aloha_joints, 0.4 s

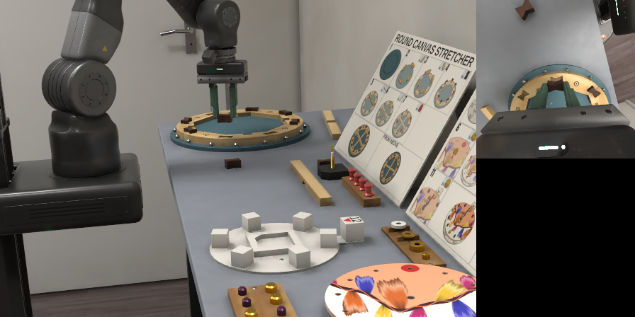R joints -34 25 112 0 43 -34, 380 140 88, 0 -1 -100, -93 36 0, 31. Torso joints 487. Base. Camera 161 -1666 488, 13 95 -27, 99 -15 -5
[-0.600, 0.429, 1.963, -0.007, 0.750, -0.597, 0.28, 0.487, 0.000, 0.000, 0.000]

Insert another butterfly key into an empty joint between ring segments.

[-0.622, 0.499, 1.973, 0.002, 0.669, -0.588, 0.00, 0.487, 0.000, 0.000, 0.000]
